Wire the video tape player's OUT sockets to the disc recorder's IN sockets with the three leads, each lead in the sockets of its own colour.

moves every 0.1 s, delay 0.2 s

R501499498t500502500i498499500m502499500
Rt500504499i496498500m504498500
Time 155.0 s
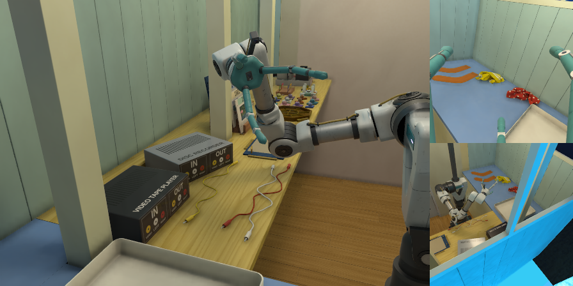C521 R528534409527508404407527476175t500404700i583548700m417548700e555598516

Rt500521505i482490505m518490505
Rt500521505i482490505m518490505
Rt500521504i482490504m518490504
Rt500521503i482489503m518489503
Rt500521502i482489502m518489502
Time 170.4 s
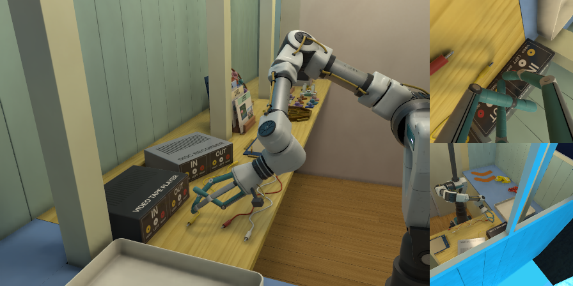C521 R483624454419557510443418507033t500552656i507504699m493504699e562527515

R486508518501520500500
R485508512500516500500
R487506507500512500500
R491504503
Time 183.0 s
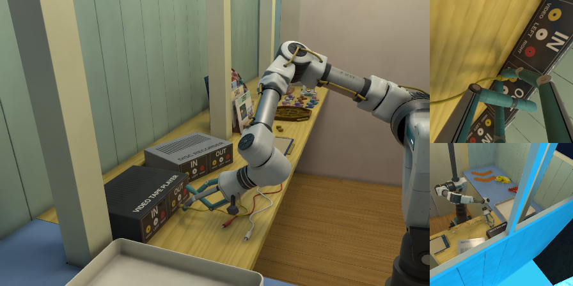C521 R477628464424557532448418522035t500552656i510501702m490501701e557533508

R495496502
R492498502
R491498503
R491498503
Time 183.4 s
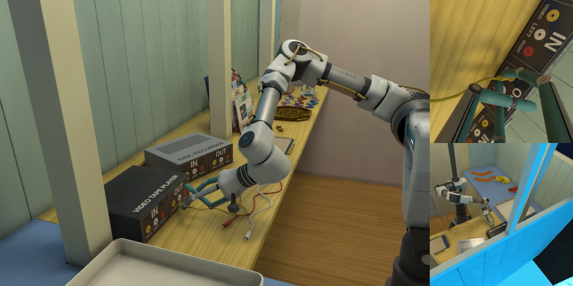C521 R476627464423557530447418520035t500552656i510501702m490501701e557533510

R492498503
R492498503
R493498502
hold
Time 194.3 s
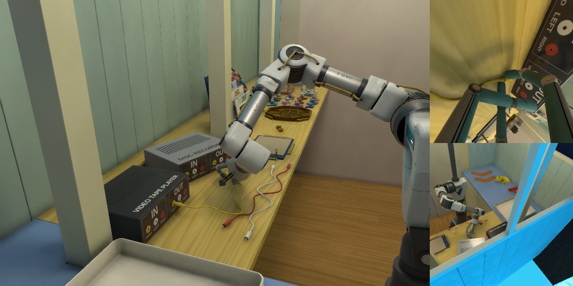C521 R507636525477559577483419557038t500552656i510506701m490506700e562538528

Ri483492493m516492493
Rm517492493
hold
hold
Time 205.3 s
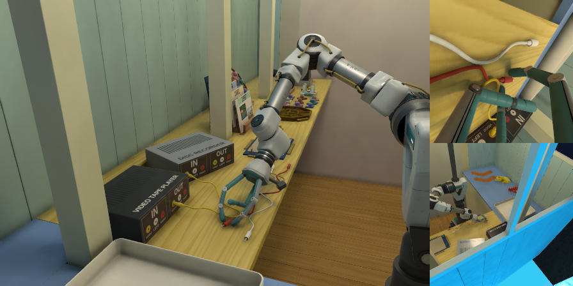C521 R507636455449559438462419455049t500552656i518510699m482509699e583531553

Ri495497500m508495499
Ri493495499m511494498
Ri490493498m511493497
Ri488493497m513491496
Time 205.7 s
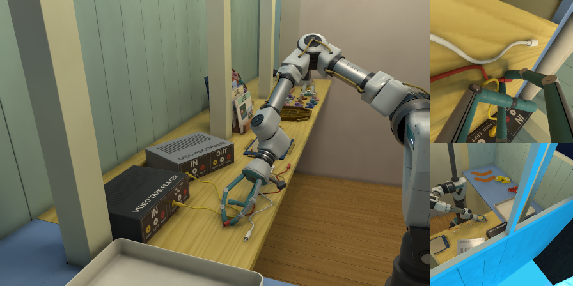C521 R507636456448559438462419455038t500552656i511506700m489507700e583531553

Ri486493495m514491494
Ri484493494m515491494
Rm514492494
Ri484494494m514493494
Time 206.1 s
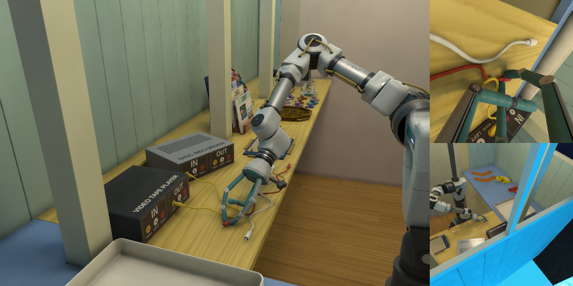C521 R507635455448559438462419455036t500552656i510505701m490505701e583531553

Ri483495494m515494494
Ri483496494m515495494
Ri483497494
R501501498
R504497495501502500500
R508492491501504500500
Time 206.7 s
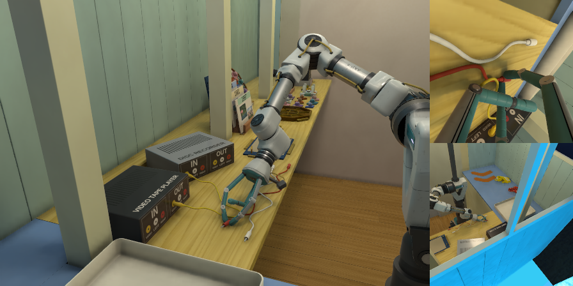C521 R507636455448559438462419455036t500552656i509505701m490505701e583531553

R514484487500508500500e508503509
R516477485500512500500e509505511
R512477492500517500500e509511514
R504481501500521500500e505515512
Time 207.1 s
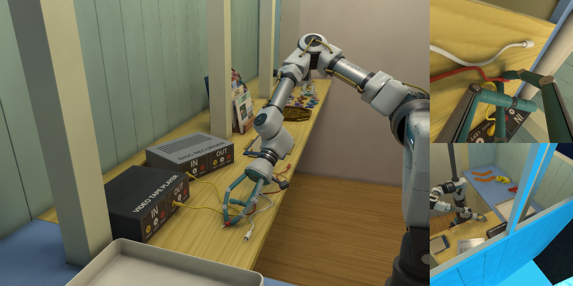C521 R508634454446559440461419456035t500552656i508504700m489503700e584531553

R495487509500524500500e500519510
R489491515500526500500e495521506
R485493518500527500500
R483495519500527500500
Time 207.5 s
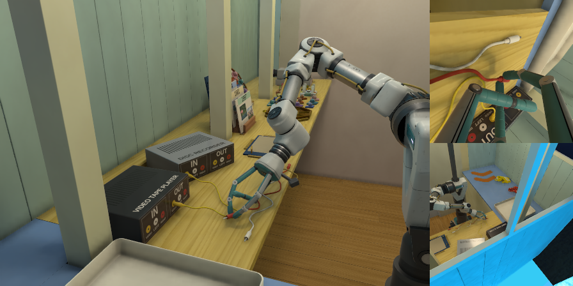C521 R509628455434559454451419466035t500552656i508504700m489502700e585536557

R482495519500527500500
R481496519500527500500
R480496519500527500500
R480496519500528500500e477502477
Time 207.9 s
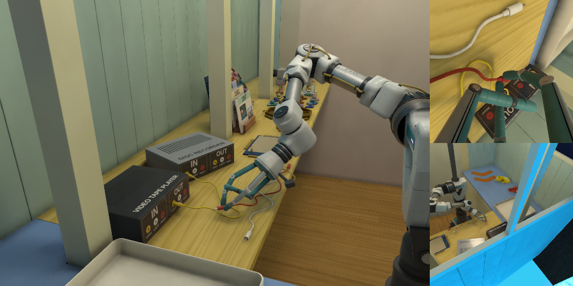C521 R504627461425559472444420480035t500552656i508504700m489502700e582540556

R480496519501528500500
R479496519501528500500
R478496518501527500500
R477497518500526500500
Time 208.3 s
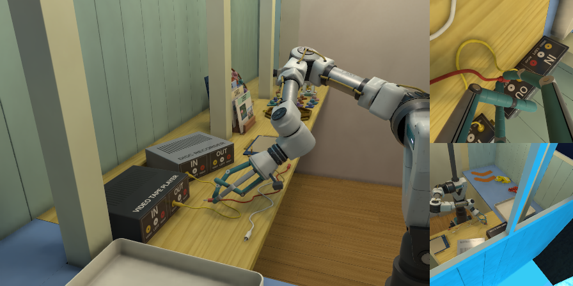C521 R497626469420560495440420497035t500552656i508504700m489502700e575541549

R477500516500524500500
R478502513500522500500
R480504509500517500500
R483505506500513500500
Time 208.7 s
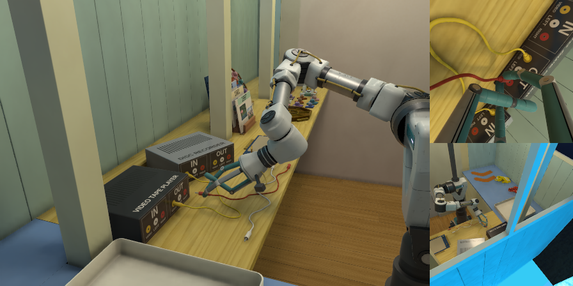C521 R489625477422560519442420515035t500552656i508504700m489502700e566542539

hold
R495502501
hold
hold
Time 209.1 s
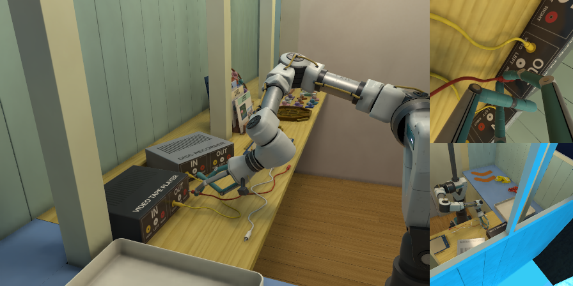C521 R484627480426560530444420523035t500552656i508504700m489502700e563544535

hold
R500500500501496499500
R499501501501492499500
R497501502500492499500
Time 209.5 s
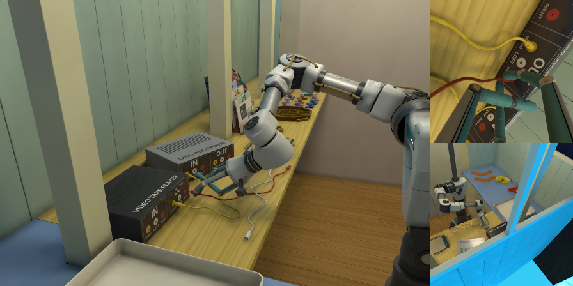C521 R484627481426560530445420524035t500552656i508504700m489502700e563545535

R496500502500494499500
R494499502
R492499502
R491499503
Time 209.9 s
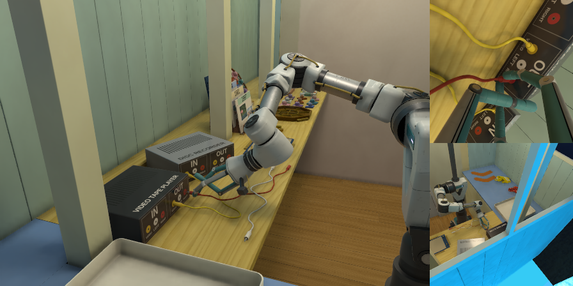C521 R483628481425561525442421519035t500552656i508504700m489502700e565544538

R492499503
R492498503
R493498503
hold
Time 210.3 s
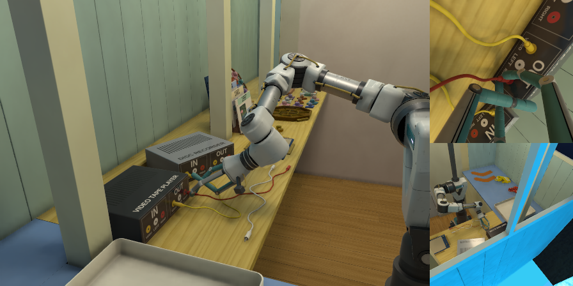C521 R481628482425561524442421519035t500552656i508503700m489501700e565545539

hold
hold
hold
R498498500
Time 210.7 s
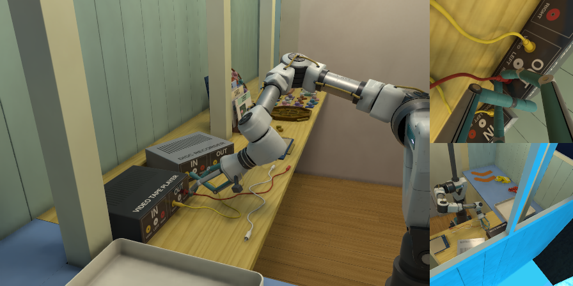C521 R479627483425561524441421518034t500552656i508501699m490499699e566545539

hold
R496497501
R494497502
R493497503
R492498503
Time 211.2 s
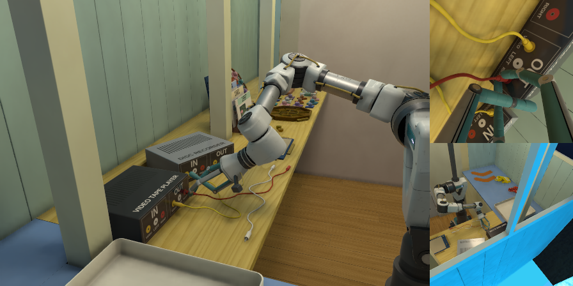C521 R479627483425562524441421518034t500552656i508501699m490499699e566545539

hold
R496499501
R501499499
R505500496
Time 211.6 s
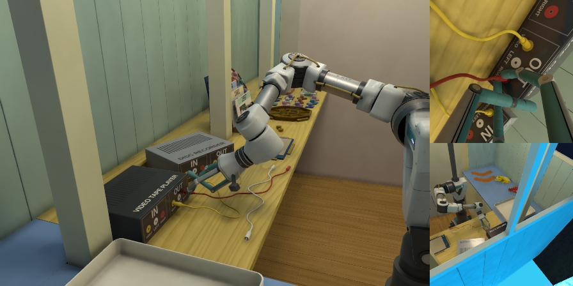C521 R477627484425561524441421519034t500552656i508500699m490498699e566545539

R507500495
R507500494
hold
hold
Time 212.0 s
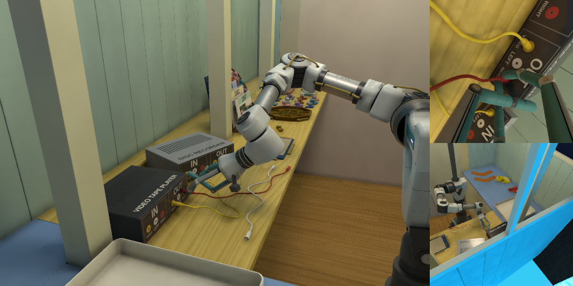C521 R478627483425561524442421519035t500552656i508503700m489501700e566545539

hold
hold
Ri509505500m491505500
Ri508505499m492505499
Rm493504498
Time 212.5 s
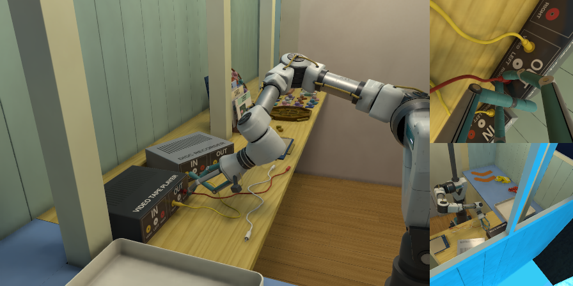C521 R479627483425561524442421519035t500552656i508504700m489502700e565545539

Ri506503500m494504500
Ri503501500m499503500
Ri501501500m501503501
hold
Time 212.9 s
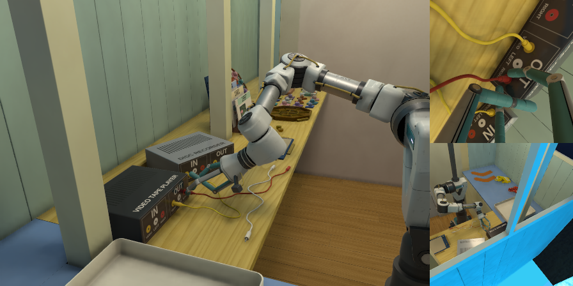C521 R479627483425561524442421519049t500552656i517510699m480508699e565544539

Rm502501500
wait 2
R505490498500496500500
R509481497500492501500
R515477494500486501500
R520480490500482501500
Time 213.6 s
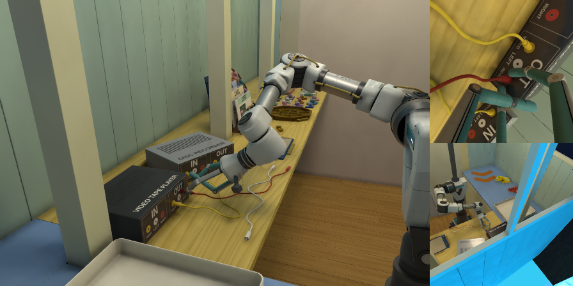C521 R479627482425561524441421518049t500552656i517510699m482510699e566544539

R524487484500478500500
R526493480500475500500
R527498477500474500500
R527501476500474501500
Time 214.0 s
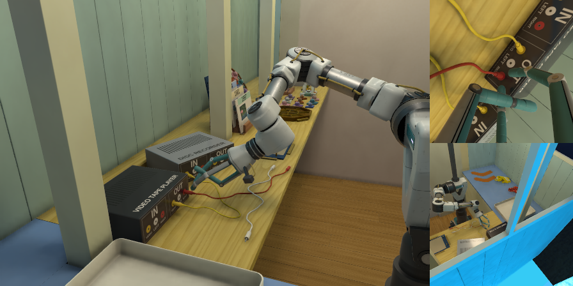C521 R484621480421561511440421508049t500552656i517510699m483510699e573540547

R526502476500474501500e524500523
R526502476500474501500e523499520
R526502476500473500500
R525502475499473500500
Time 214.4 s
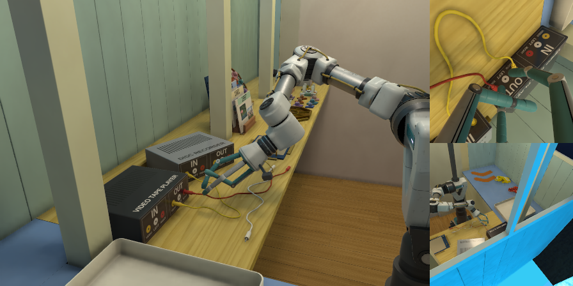C521 R492621471421560489440420491049t500552656i517510699m483510699e580540554

R525502475499473500500
R524502475499474500500
R524502475500473500500
R523502474500473500500e507472491
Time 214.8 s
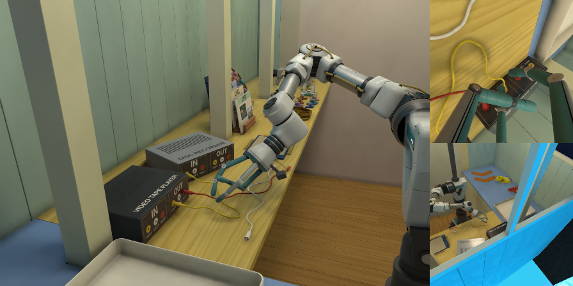C521 R500622463427560467445420475049t500552656i517510699m483510699e586539559

R522502474499473501500e502462481
R522502474499474501500e497453469
R522502474499474500500
R521503475500474500500
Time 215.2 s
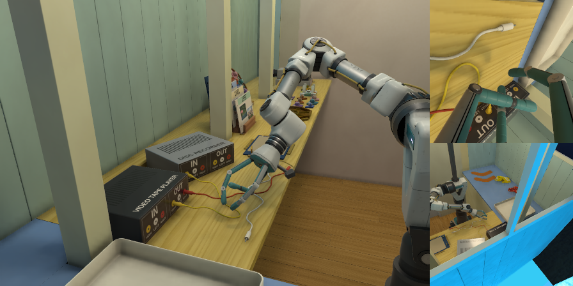C521 R508623454439560448455420461049t500552656i517510699m483510699e589533558

R518506477500475500500e484459449
R515511481500476500500e481474455
R510516487500479500500e479490466
R505519493500483500500
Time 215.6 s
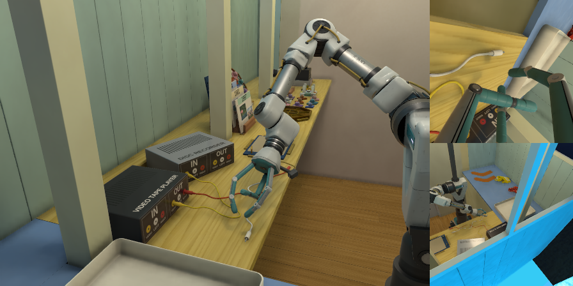C521 R516624445455559432468419451049t500552656i517510699m483510699e586518545

R503516497500489500500
R501510499500494500500
R501504499
hold
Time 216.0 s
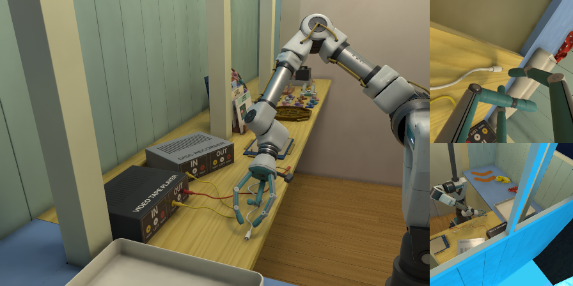C521 R519629442470559425478419446049t500552656i517510699m483510699e580516536

hold
hold
R501505498
R501510497
R500514498
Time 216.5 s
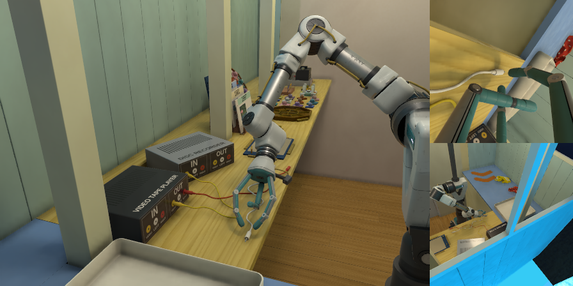C521 R519630442471558424479419445049t500552656i517510699m483510699e579517536

R500514498
R500511499
R501508498
hold
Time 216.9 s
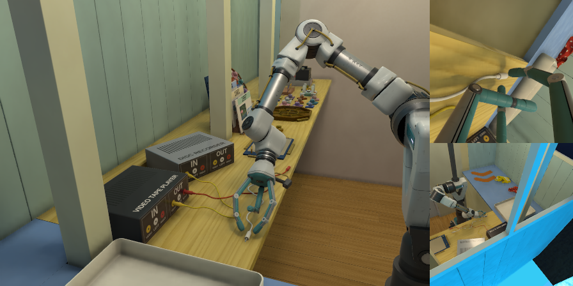C521 R519634442471559424479419445049t500552656i517510699m483510699e577520537

hold
R500500499
hold
hold
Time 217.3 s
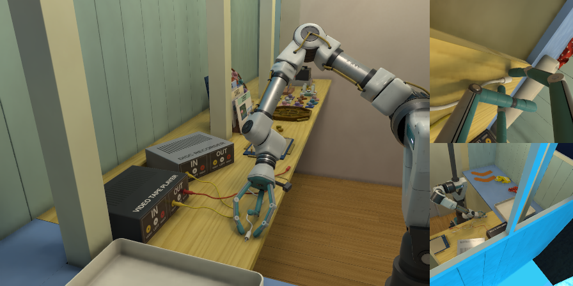C521 R519636442471558424479419445049t500552656i517510699m483510699e576523538

Ri491495500m509495500
hold
Ri492495500m508495500
Ri493495499m507495499
Ri491493498m510492498
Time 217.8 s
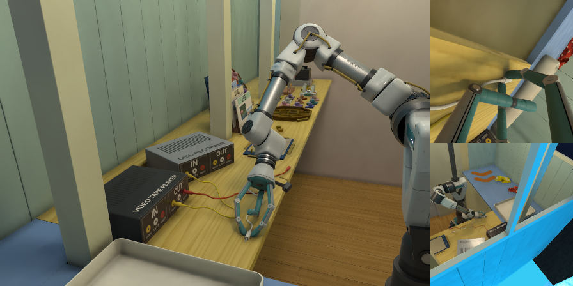C521 R519636442471558424479419445040t500552656i511507700m489507700e576523538

Ri490491498m511491497
Ri489491497m512490496
Ri487490495m514490494
R501502499501500499500i486491494
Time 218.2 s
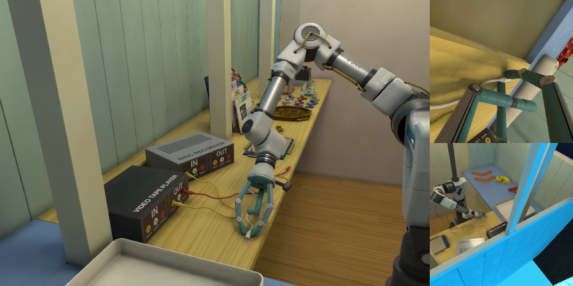C521 R519636442471558424479419446037t500552656i510505701m490505701e576522538

Ri486492494m514492494
Ri486493494m515493494
Ri486494494m515494494
Ri486495494
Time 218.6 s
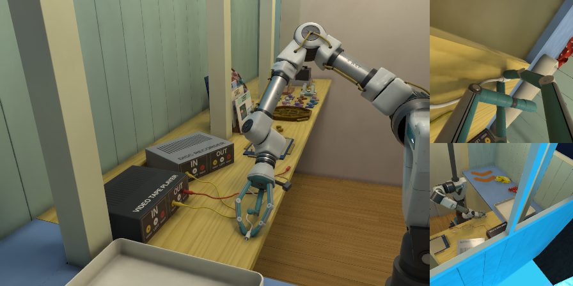C521 R519635442471558424479419446036t500552656i510504701m490504701e576522538

Ri486496494m516495494
R501501499i485496494
R502496499501502500500i484495494m517495494
R502489499500505500500
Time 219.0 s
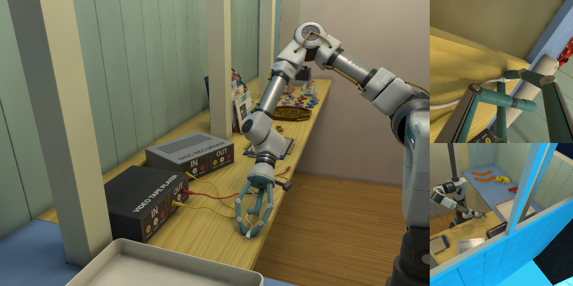C521 R519636442471559424479419445036t500552656i510505700m491505701e576522537

R501481499500509500500
R500475500500513500500
R496477504500517500500
R492482507500521500500
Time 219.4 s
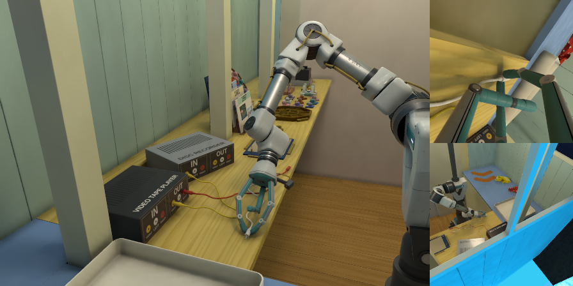C521 R519632442467559426476419447035t500552656i510503700m491503700e578521539

R489489511500523500500
R487494514500524500500
R486497516500525500500
R484497516500525500500
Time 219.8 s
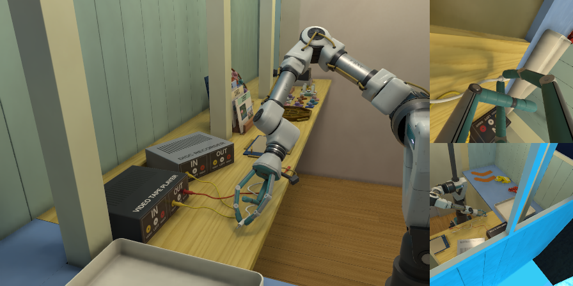C521 R515627445452559435465419453035t500552656i510503700m491503700e584525549

R482497516500526501500
R481497515500526501500
R481497514500526501500
R481497513500526501500
